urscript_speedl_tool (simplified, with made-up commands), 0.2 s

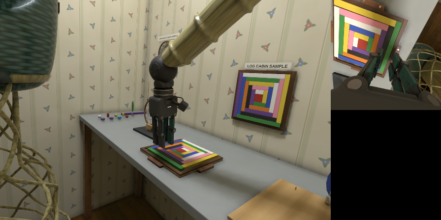R 10 207 575, 8 99 8, -74 11 -66, 27. Camera 289, 1 18 98, 100 -8 0

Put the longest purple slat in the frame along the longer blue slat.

speedl(in_tool([-0.099, -0.040, 0.005, 0.00, -0.02, -0.20]), a=5)
rq_move(194)
